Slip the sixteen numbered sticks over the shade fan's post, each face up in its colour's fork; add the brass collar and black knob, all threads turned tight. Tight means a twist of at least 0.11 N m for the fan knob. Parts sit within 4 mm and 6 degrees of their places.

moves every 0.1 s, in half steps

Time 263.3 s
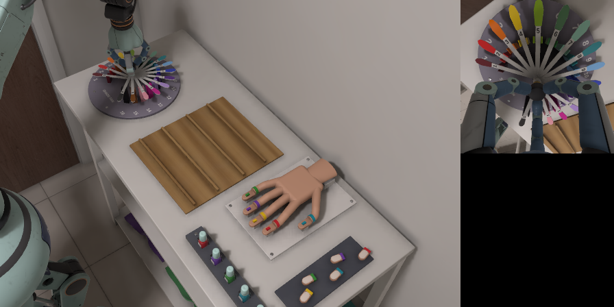C550 R434738524500600500592500460022t500481632i517509632m484510631e410621460

R499500498500546500500
R499500498500546500500
R499498498500546500500
R499498498500544500500
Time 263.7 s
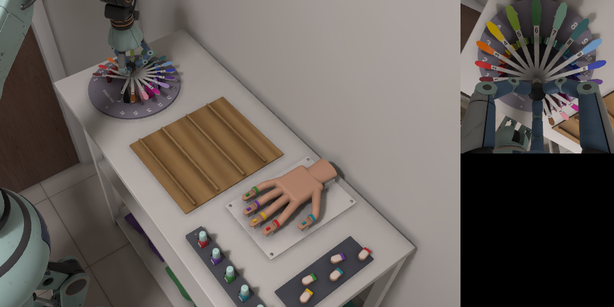C550 R434738523500600500573500432022t500481632i517509632m484510631e410621460

R499500498500544500500
R499500498500544500500
R500498500500546500500i486495491m510491493
R500498500502546499500
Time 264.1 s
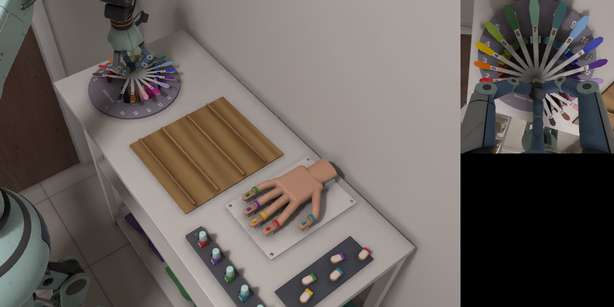C550 R433738523500600499547499412022t500481632i518507632m485511632e410621460

R500500500502544499500
R499500498501534502500i485497491m509489492
R499500498501522502500
R500500500499490498500
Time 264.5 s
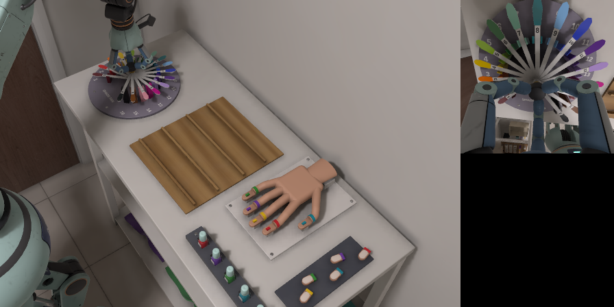C550 R434738523500600500523500403022t500481632i518506631m485512632e410620460

R500500500499482498500i485499492m508487492
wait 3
Rt500504497i493499496m505494496
R498498501t500499500i500499500m501500500
Rt500498500i502501500m498501500
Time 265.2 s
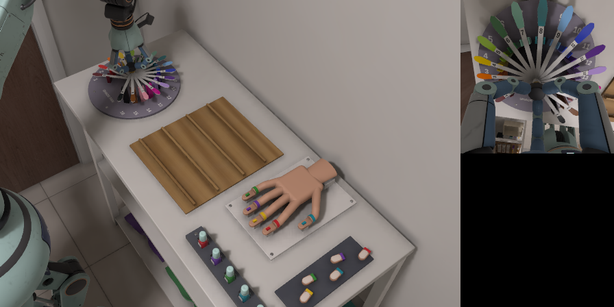C550 R434738523500600500531500405023t500480632i517508632m484511632e410620460

R500492500t500496500i503502500m496502500
R500476500t500490500i508506500m490505500
R500458500t500486506i519513513m481510512
R499434498t500476514i524516515m476513514
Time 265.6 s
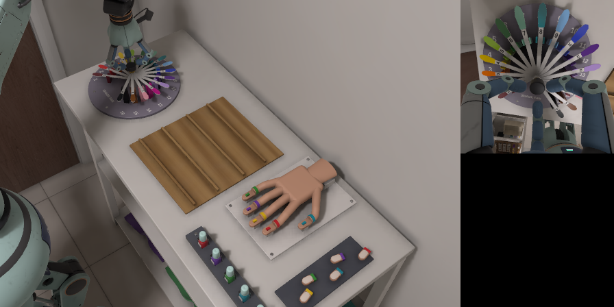C550 R434733524500600500531500405043t500470633i526513635m474516635e409618458

R498416492t500479513i519512511
R491410480i511507504m489506504
R485412467
R478422452
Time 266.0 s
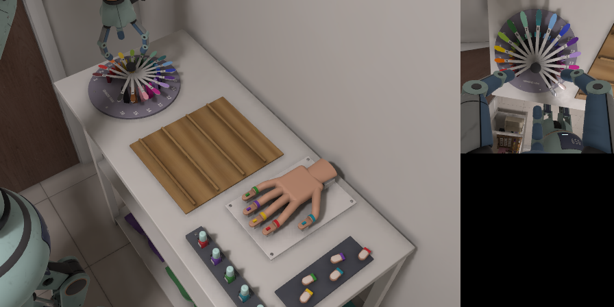C550 R432714520500600500531500405086t500450647i545526647m455526646e405607449

R475434441t500498500
R476452445t500498500
R482470457
R490486476
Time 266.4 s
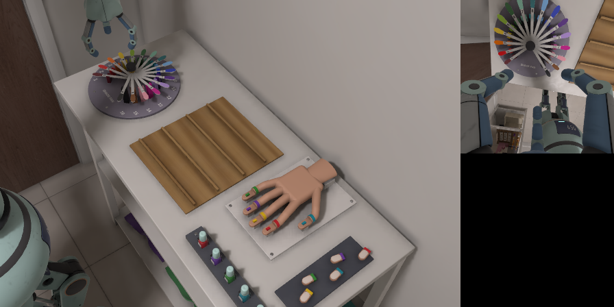C550 R427703508501600501531500405088t500448647i545526647m455526646e401596438

hold
hold
hold
hold
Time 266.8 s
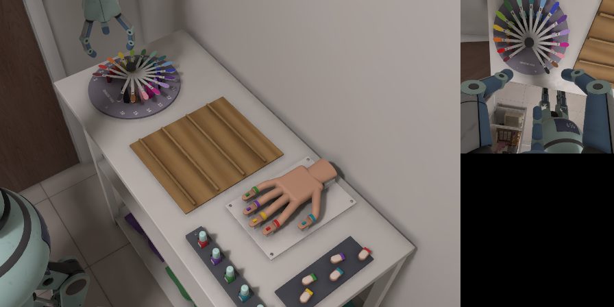C550 R427703507500600500531500405089t500448647i545526647m455526646e400596437

hold
hold
hold
hold
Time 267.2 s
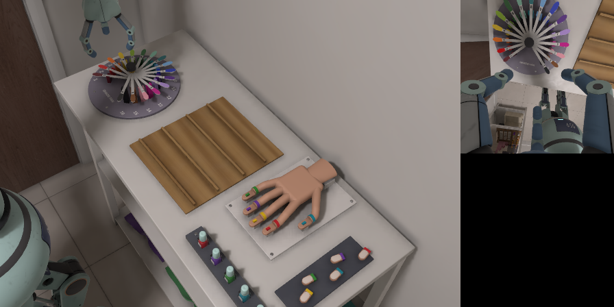C550 R427703507500600500531500405089t500448647i545526647m455526646e400596437

hold
hold
hold
hold
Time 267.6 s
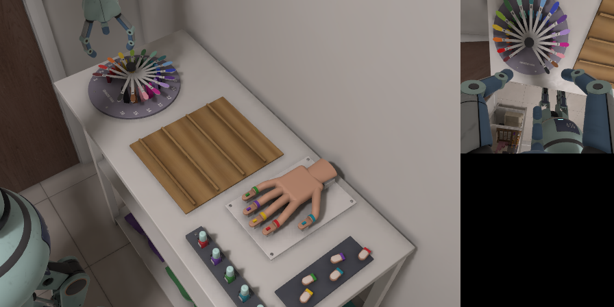C550 R427703507500600500531500405089t500448647i545526647m455526646e400596437

done
